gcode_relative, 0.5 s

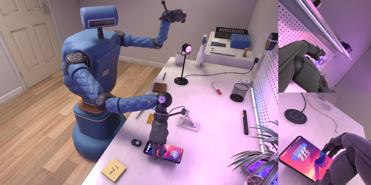R 732 -456 56, 11 -2 -99, 0 -100 2, 69, tips 16 3 124, 27 89 125, 6 89 125, -13 42 57. L 587 61 491, -10 -99 -1, -96 10 -25, 96, tips 17 13 122, 29 -106 124, 6 -107 125, -18 -107 121. Camera 826 -905 690, -33 74 -59, 91 40 0

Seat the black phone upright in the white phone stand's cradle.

T1 G91 G1 X-3.2 Y63.7 Z47.3 A0.0 B-19.4 C0.3 S54.5
T1 M100 (ring) -0.2 1.2 -0.9
